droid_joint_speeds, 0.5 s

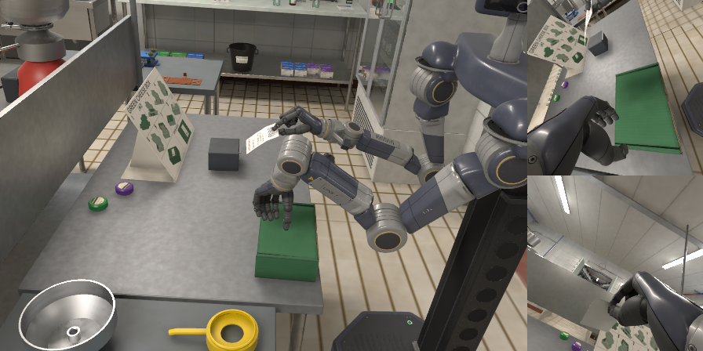R joints -12 -11 18 117 85 -10 -73, 518 -202 271, 91 14 -38, 39 -4 92, 0, tips 15 43 124, 17 53 125, 6 45 63, -10 42 56, -22 42 51. L joints -12 45 10 81 17 -114 -54, 519 99 167, -10 18 -98, -38 90 21, 47, tips 15 -16 124, 21 -78 125, 4 -78 125, -13 -79 121, -28 -80 109. Torso joints 609. Base. Camera 628 972 840, -6 -85 -53, -100 3 6

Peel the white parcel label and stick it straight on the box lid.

[-0.70, -0.17, 0.10, 0.03, -0.43, 0.67, 0.38, 0.99, 0.000, 0.000, 0.000, 0.000, 0.000, 0.000, 0.000, 0.000, 0.000, 0.000, 0.000, 0.000, 0.000, 0.000, 0.000, 0.00, 0.00, 0.00, 0.00, 0.00, 0.00, 0.00, 0.51, 0.000, 0.000, 0.000, 0.000, 0.000, 0.000, 0.000, 0.000, 0.000, 0.000, 0.000, 0.000, 0.000, 0.000, 0.000, 0.000, 0.000, 0.000, 0.000]
